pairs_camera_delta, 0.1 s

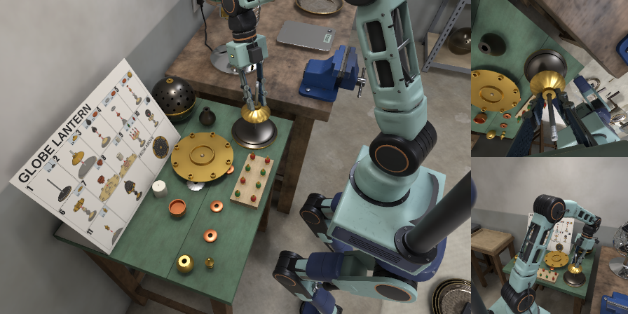R 62 -167 962, 19 81 55, 85 -42 32, 29. Camera 799, 0 -61 -79

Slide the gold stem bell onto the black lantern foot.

position x=-1 y=+23 z=+30 rotation rx=+0.2 ry=-0.1 rz=+0.1 grip=-6
